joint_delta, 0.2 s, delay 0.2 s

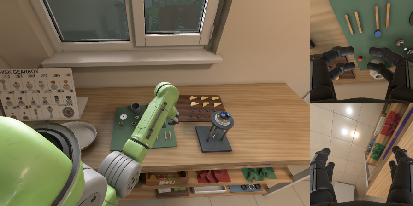R joints 30 0 96 21 109 161 28, 473 -426 185, 0 0 -100, 64 77 0, 126, tips 18 -74 147, 18 74 147, -18 74 147, -18 -74 147. L joints -1 -22 92 39 35 -116 -34, 552 211 86, 24 7 -97, -30 95 -1, 27, tips 18 21 131, 18 -21 131, -18 -21 131, -18 21 131. Torso joints 698. Base. Head 28 46. Camera 105 37 706, 61 33 -72, 47 -88 0

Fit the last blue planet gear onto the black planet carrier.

R500500499500500500500500 L540469457514434573561499t500499500i500500500m500500500r500500500 B500500500
